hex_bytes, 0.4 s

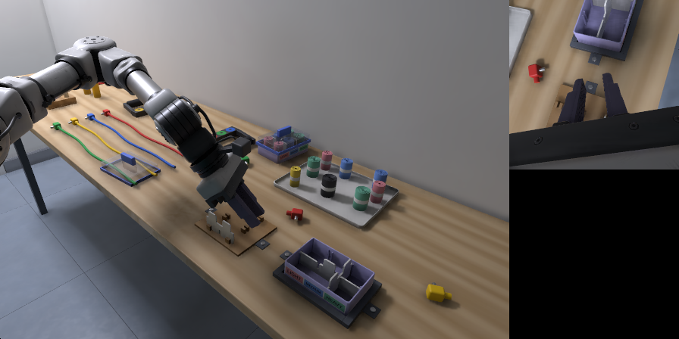R 5 410 522, 60 78 -15, -26 1 -97, 24. Base. Camera 499, 1 51 86, 100 -1 0

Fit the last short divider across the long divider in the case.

5BC74267D5D87E4ABAC79800800800
